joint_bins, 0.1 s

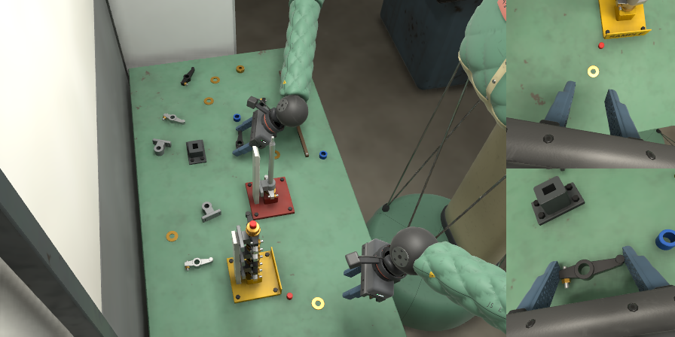R joints 48 45 -90 110 3 -76 -80, 706 -209 780, 69 -20 -70, -28 -96 0, 81. L joints 93 75 -127 133 43 -48 -125, 566 348 941, 40 -15 -90, -34 -94 0, 40. Torso joints 820. Base. Camera 856 728 1981, -12 -56 -82, -98 20 0

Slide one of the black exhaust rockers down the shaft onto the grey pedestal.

128 128 128 129 129 127 128 164 128 128 128 128 128 128 128 92 128 128 128 128
